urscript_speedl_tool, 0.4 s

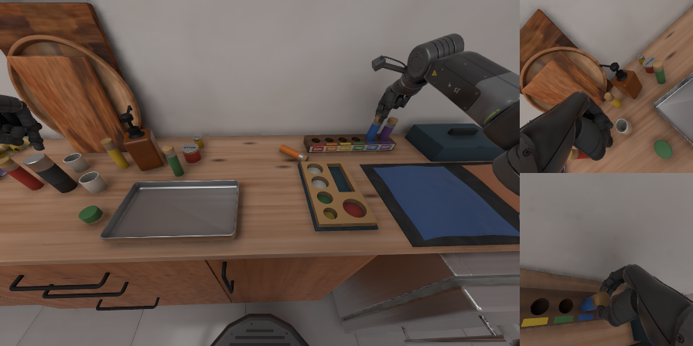R 423 285 567, 0 100 0, 41 0 91, 22, tips 14 27 124, 24 64 125, 7 64 125, -10 43 56, -22 42 51. L -478 219 303, 0 100 -1, -9 -1 -100, 0, tips 21 -44 80, 17 -48 125, 6 -44 75, -10 -40 66, -22 -39 60. Base. Head 0 37. Camera 412, 0 70 71, 100 0 0

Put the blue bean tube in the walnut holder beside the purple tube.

speedl(in_tool([0.001, 0.001, 0.021, 0.00, 0.00, 0.00]), a=5) # right
rq_move(237) # right
set_thumb([0.000, 0.004, -0.002]) # right
set_index([0.000, 0.000, 0.000]) # right
set_middle([0.000, 0.000, 0.000]) # right
set_ring([0.000, 0.000, 0.000]) # right
set_little([0.000, 0.000, 0.000]) # right
speedl(in_tool([0.000, 0.000, 0.000, 0.00, 0.00, 0.00]), a=5) # left
rq_move(255) # left
set_thumb([0.000, 0.000, 0.000]) # left
set_index([0.000, 0.000, 0.000]) # left
set_middle([0.000, 0.000, 0.000]) # left
set_ring([0.000, 0.000, 0.000]) # left
set_little([0.000, 0.000, 0.000]) # left
set_base([0.000, 0.000, 0.000])
set_head([0.00, 0.00])
